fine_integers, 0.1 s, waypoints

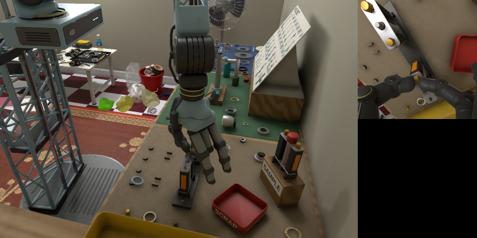R 598 -343 884, 0 0 -100, 75 -67 0, 5, tips 0 -16 158, 30 105 171, 0 13 160, -30 106 171. Base. Camera 634 -916 1359, -10 84 -54, 99 12 0
59845,-34275,88351,-28663,-12826,-17,528,0,-1576,15794,3034,10539,17111,0,1282,15985,-3034,10566,17092,0,0,0

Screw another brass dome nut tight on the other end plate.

59798,-34326,88327,-30831,-5954,-5,0,0,-1123,15597,3034,9921,17496,0,602,15678,-3034,9766,17492,6,-1,1
